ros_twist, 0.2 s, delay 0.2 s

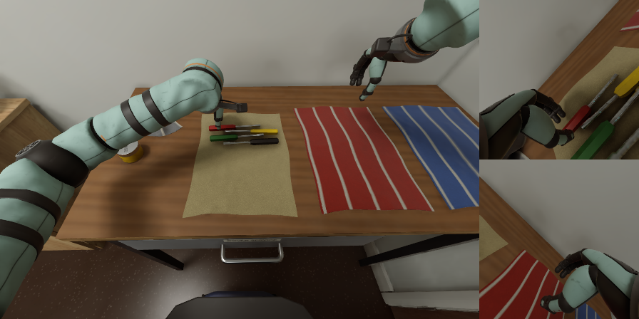R 589 -272 281, 0 0 -100, 100 -7 0, 43, tips 13 11 104, 18 67 105, 3 68 105. L 620 58 152, 0 0 -100, -100 -3 0, 22, tips 13 -22 105, 18 -57 105, 4 -57 105. Base. Head 0 39. Camera 211 -1 526, 59 0 -81, 0 -100 0

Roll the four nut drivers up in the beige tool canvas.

right_twist: {linear: {x: 0.000, y: 0.000, z: 0.000}, angular: {x: 0.00, y: 0.00, z: 0.00}}
right_gripper: {position: 0.044}
right_thumb: {thumb_x: 0.000, thumb_y: 0.000, thumb_z: 0.000}
right_index: {index_x: 0.000, index_y: 0.000, index_z: 0.000}
right_middle: {middle_x: 0.000, middle_y: 0.000, middle_z: 0.000}
left_twist: {linear: {x: 0.038, y: 0.013, z: 0.016}, angular: {x: -0.13, y: 0.05, z: 0.00}}
left_gripper: {position: 0.026}
left_thumb: {thumb_x: 0.000, thumb_y: 0.000, thumb_z: 0.000}
left_index: {index_x: 0.000, index_y: -0.005, index_z: 0.000}
left_middle: {middle_x: 0.000, middle_y: 0.000, middle_z: 0.000}
cmd_vel: {linear: {x: 0.000, y: 0.000}, angular: {z: 0.00}}
head: {pan: 0.00, tilt: 0.00}
